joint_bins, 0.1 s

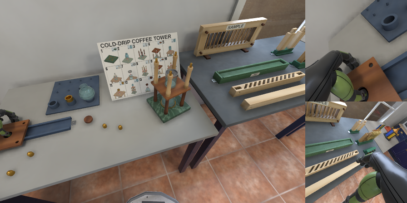R joints 92 63 -54 78 -128 101 -141, 521 -521 1092, -1 -1 -100, 76 -64 0, 96, tips 15 -12 123, 21 106 124, 4 106 125, -13 107 122, -28 104 102. L joints 73 87 -103 71 100 -24 0, 418 652 747, 0 0 -100, -95 -31 0, 60, tips 15 -9 124, 24 -84 125, 6 -84 125, -10 -40 66, -21 -39 59. Torso joints 337. Base. Camera 99 2 1303, 66 1 -75, 2 -100 0

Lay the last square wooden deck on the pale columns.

128 128 128 128 128 128 128 255 128 128 128 128 128 128 128 128 128 128 128 128 128 128 128 128 128 128 127 130 128 126 127 128 128 128 128 128 128 128 128 128 128 128 128 128 128 128 128 128 128 128
